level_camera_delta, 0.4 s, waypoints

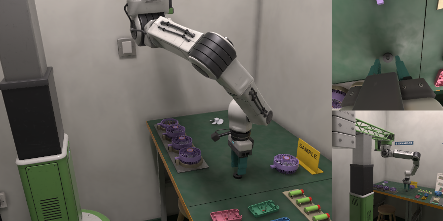R 236 633 977, 0 100 0, 23 0 -97, 43. Base. Camera 672, -2 38 93, 100 4 0

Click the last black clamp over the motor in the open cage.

R499518499500500500500 B500500500
